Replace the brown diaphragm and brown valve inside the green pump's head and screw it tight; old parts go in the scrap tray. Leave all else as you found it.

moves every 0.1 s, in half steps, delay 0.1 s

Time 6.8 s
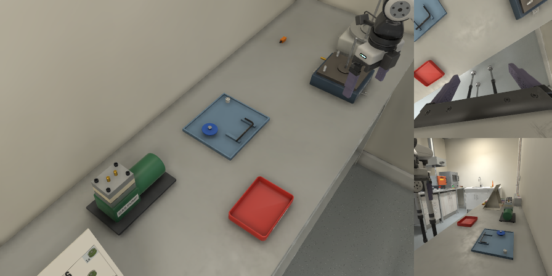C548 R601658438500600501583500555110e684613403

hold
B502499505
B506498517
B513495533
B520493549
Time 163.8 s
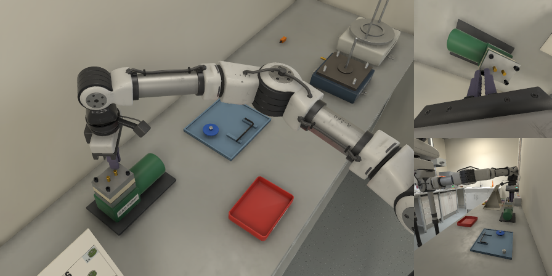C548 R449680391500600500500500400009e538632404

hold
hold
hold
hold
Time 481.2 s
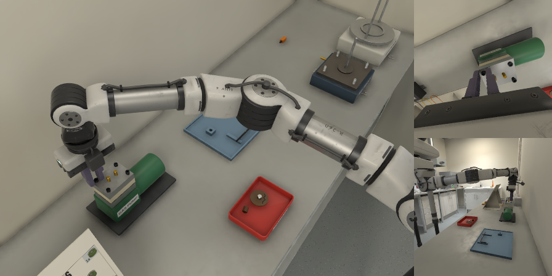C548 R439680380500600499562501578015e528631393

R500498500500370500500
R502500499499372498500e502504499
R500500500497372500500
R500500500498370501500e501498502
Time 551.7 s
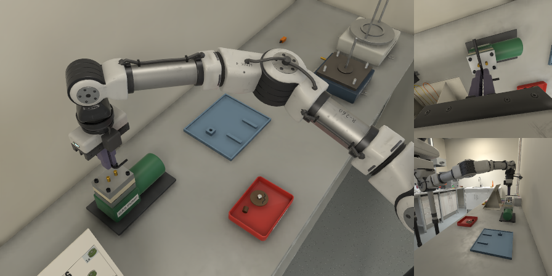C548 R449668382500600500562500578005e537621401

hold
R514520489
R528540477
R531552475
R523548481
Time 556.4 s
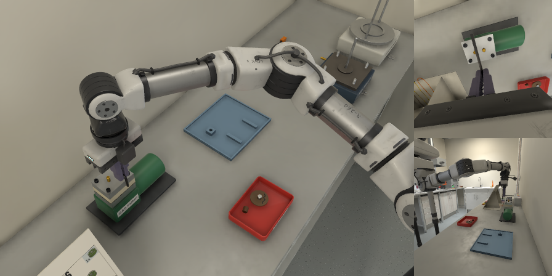C548 R456670376500600500561500579004e541620406

R484498490499392498500e483510485
R484496490499392498500e482510484
R484498490500390500500e483510485
R487498490498390501500e486508488
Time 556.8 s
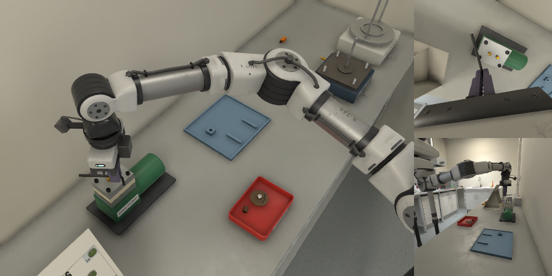C548 R453670374500600500492500600004e538622403

R487496490498390501500e486508488
R485496491500390500500e486506486
R484498490500390500500e483506483
R484498490500390500500e483504483
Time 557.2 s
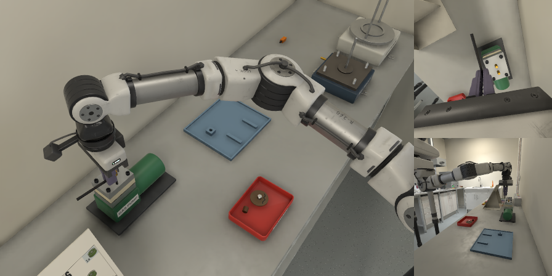C548 R450669372500600500425500566004e536624401

R486498488498390501500e487508487
R487496490500398500500e489504486
R493498495500432500500
R496498498
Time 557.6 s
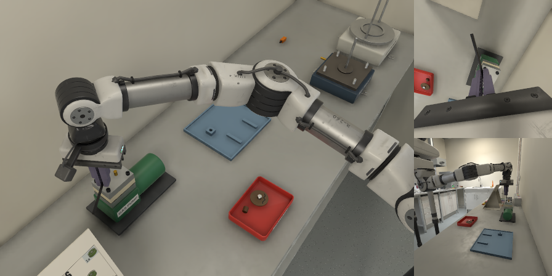C548 R448669370500600500400500501004e533625398

hold
hold
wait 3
R500508500
R502516499
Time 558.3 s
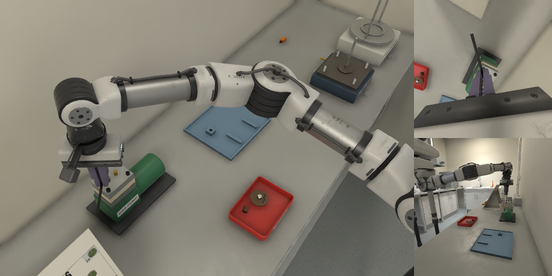C548 R447669370500600500400500495004e532625397

R501520502
R501518502
R500516500
R500512500
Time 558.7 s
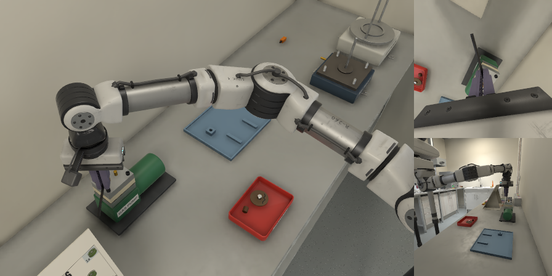C548 R447672370500600500400500495004e533627398

R498508501
R500506503
R498506501
R496506501
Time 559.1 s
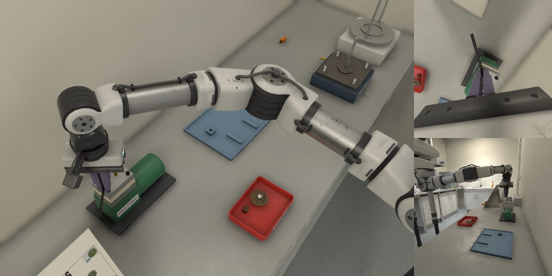C548 R447673370500600500400500495004e533628398

R496506498
R497506497
R501506494
R503506495
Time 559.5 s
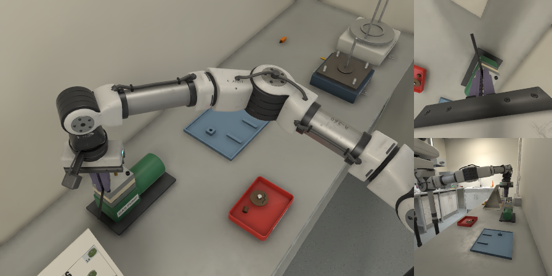C548 R447673370500600501400500495004e532628398

R505506496
R506506501
R503506503
R502506506
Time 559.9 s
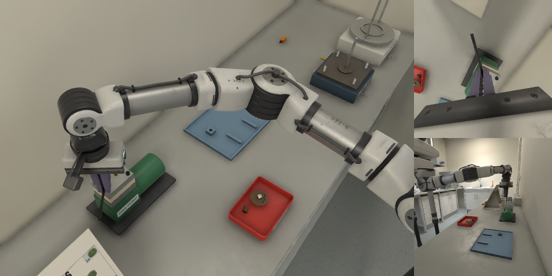C548 R448673369499600501400499495004e533628398

R499506506499500498500
R497506505
R497508503499502498500
R497508497500506500500
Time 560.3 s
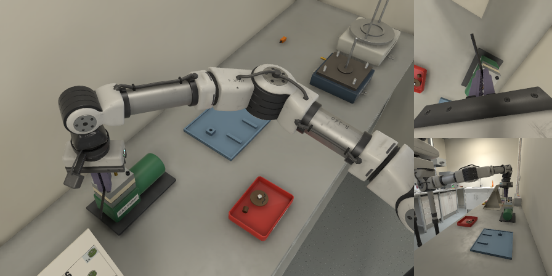C548 R448674370500600500400500495004e533628398

R497504497501516502500
R496504498500526500500e500492497
R494502499499534498500
R494504499500536500500
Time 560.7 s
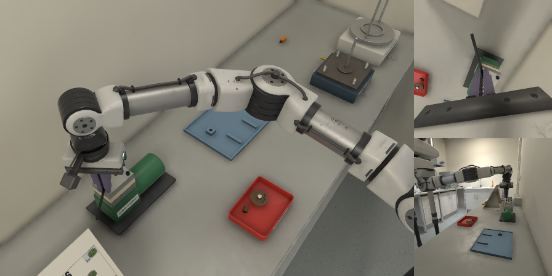C548 R447674370500600500400500505004e532628398

R494504499500538500500
R494502499500540500500
R493502501500544500500
R493502501500542500500
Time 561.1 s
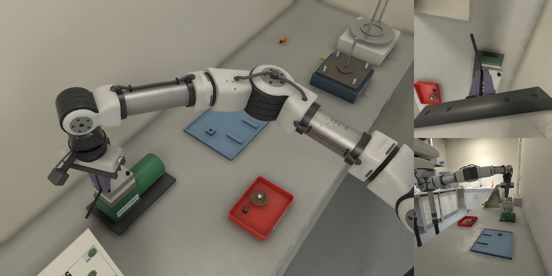C548 R447674370500600500405500530004e532628397

R494502499498530501500
hold
hold
hold
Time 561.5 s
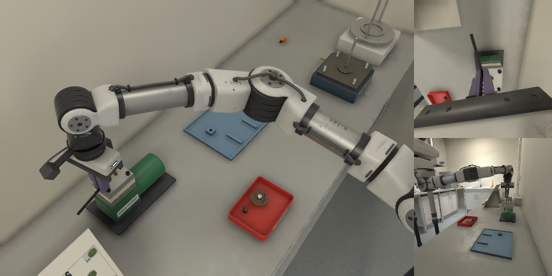C548 R446674371500600500412501548004e531628397

R494502502501550502500e497492497
R491502508501596502500
R492502509501606502500
R493502508500586500500e500492497
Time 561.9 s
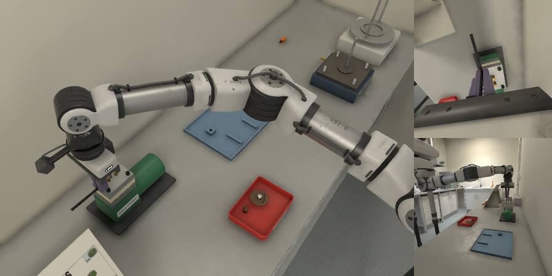C548 R445674371500600500430500572004e531627396

R497502505500554500500e497490497
R497502503
hold
hold
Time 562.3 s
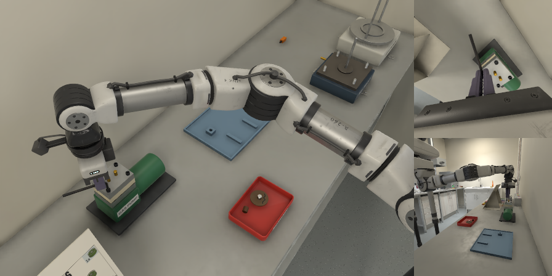C548 R445674372500600499463500593004e531626396

R498502501502514499500
R498502504502526499500
R498502507500548500500
R496502508500562500500
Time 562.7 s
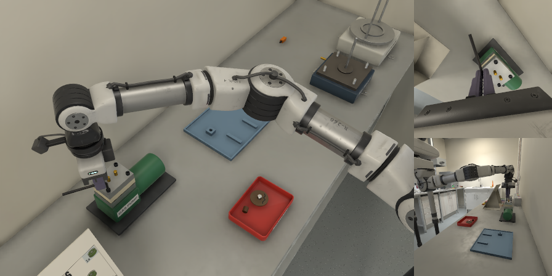C548 R445674372500600500469500595004e531626396

R498502507502548499500
R498502504503524500500
hold
hold
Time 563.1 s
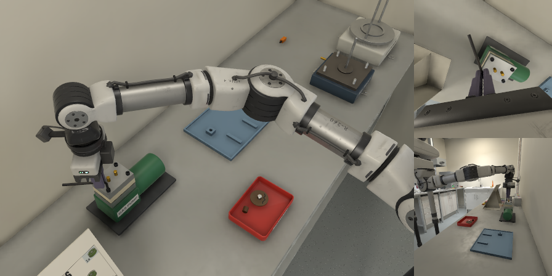C548 R444674373500600500496500600005e531627396

R499502506500526500500
R499502506500544500500e500494500
R499502506500540500500
hold
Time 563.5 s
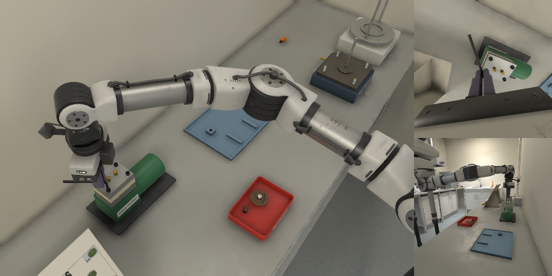C548 R444674373500600500509500600005e531626396

hold
hold
R499502506500526500500
R501502507500544500500
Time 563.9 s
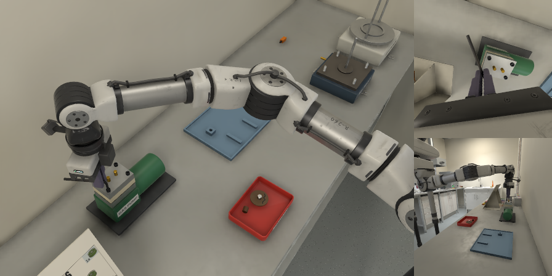C548 R444674374500600500515500599005e532626396

R501502507500540500500
hold
hold
hold
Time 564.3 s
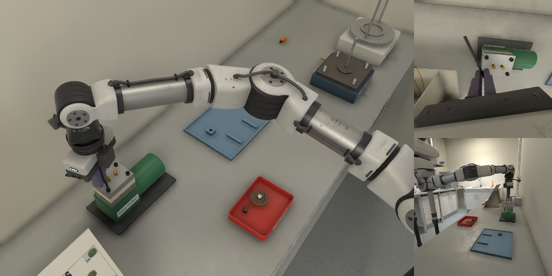C548 R444674374500600500533500594007e532626396

R500502503500488500500
R498500501500472500500
R498498501500466500500e497494497
R497496500500472500500
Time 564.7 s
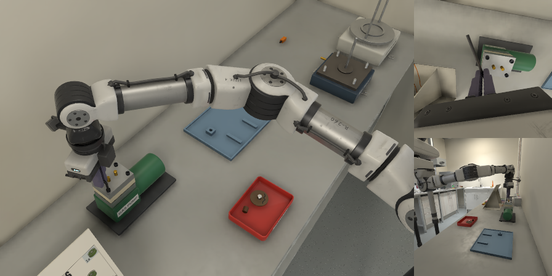C548 R444674374500600500523500597005e532626396

R497494500500482500500
R500492500
hold
R500494500
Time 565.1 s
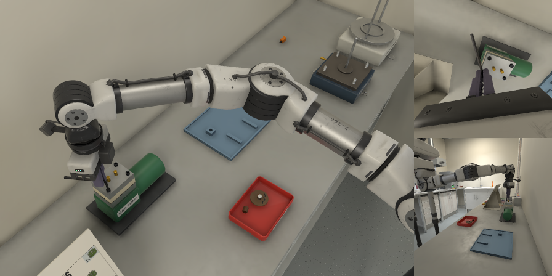C548 R444674374500600499510501599004e531626396

R499498498
hold
hold
R500496500
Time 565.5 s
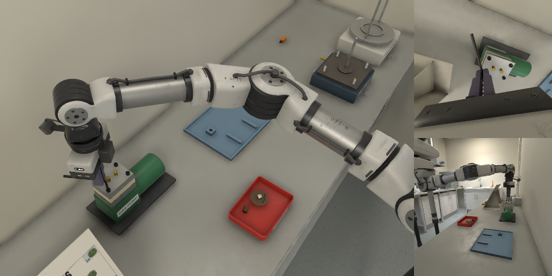C548 R444673374500600500510500600004e531625396

R501492502500492500500
R503484507500452500500
R507482518500408500500e506496508
R509486531499380498500e509498511
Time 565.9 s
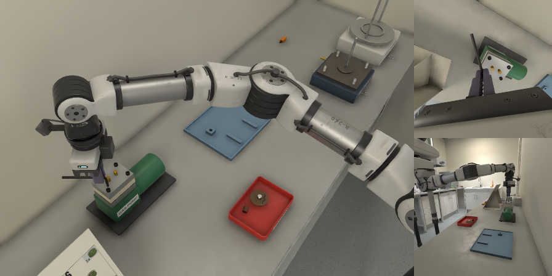C548 R445671375500600500489500599004e532625396

R512492537499374498500e513500516
R514496540498374501500e516504523
R514496540498374501500e519502523
R514496540498374501500e518502522
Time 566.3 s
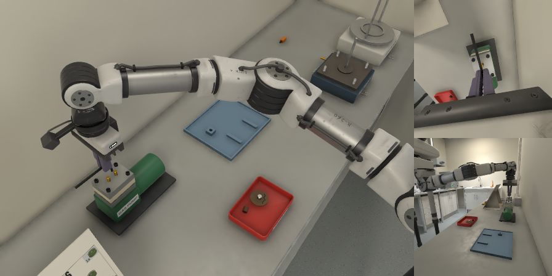C548 R447669382500600500417500556004e534625399

R513496536500380500500e511506517
R509498524500422500500e506504511
R502498509500466500500
hold
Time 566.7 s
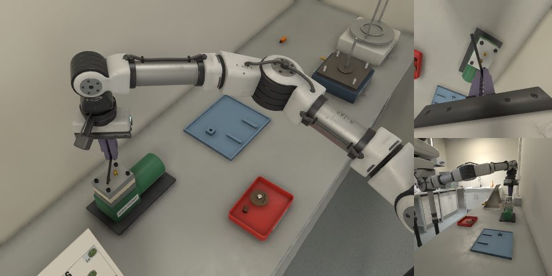C548 R449669388500600500400500492004e537626403

hold
hold
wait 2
R502508506500496500500
R503516510500494500500
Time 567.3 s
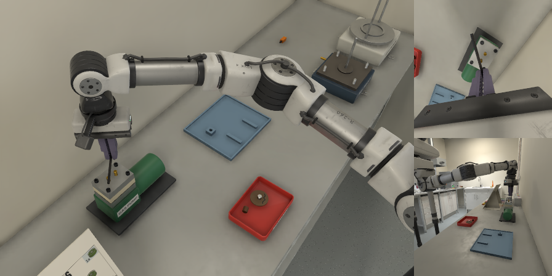C548 R449669388500600500400500491004e537626403

R502520509500492500500
R500520503500494500500
R500516500
R500512500
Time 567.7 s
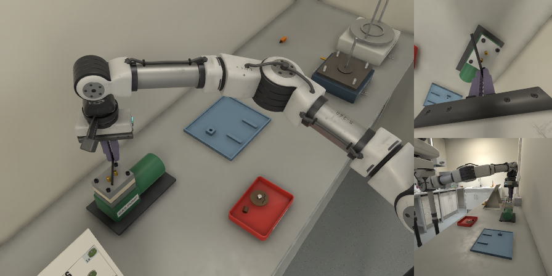C548 R449672389500600500401500486004e538628404

R501506502
R500506503
R498506501
R497506500
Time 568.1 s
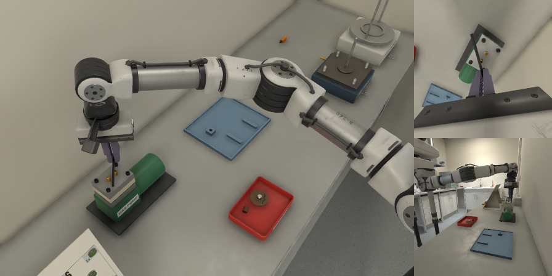C548 R449673390500600500401500486004e538628404

R497506497
hold
R501506494
R502506496
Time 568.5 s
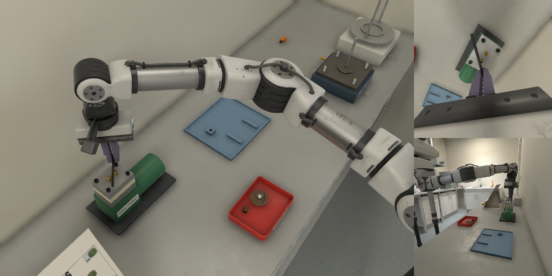C548 R449673390500600501401500487004e537628404

R503506497
R504506502
hold
R501506504
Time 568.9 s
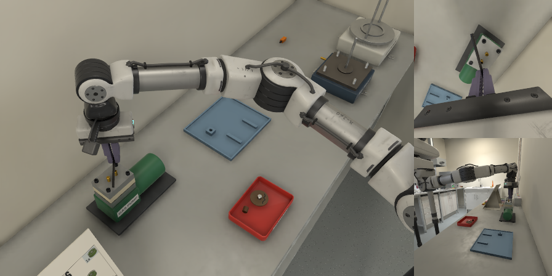C548 R450673389499600500401499486004e538629404

R499506506
R498506504
R497508500
R497510497500504500500
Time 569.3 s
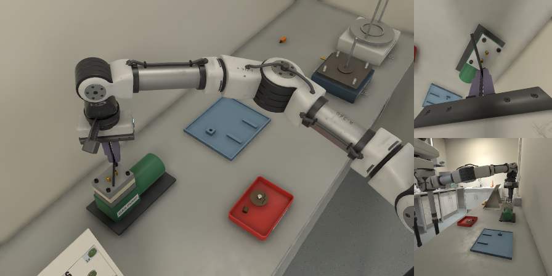C548 R450673390500600500401500486004e538629404

R497510497500516500500
R496510498499528498500e500498497
R496510498499534498500
R496510498499536498500
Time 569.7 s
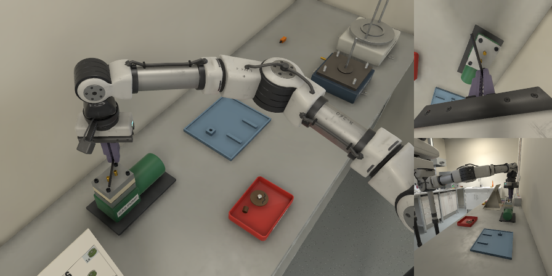C548 R449673390500600500400500499004e538628404

R496510498500538500500
R497510500498540501500
R497510500498542501500
R497510500499542498500
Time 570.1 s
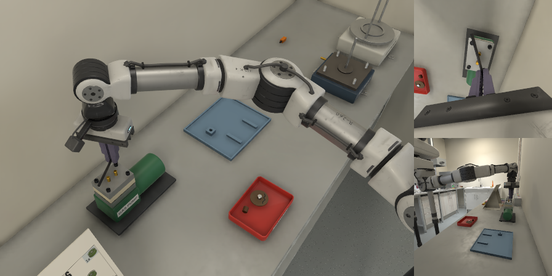C548 R449673390499600501403499525004e537628403

R497510500499528498500
R499510498499512498500e499498498
hold
hold
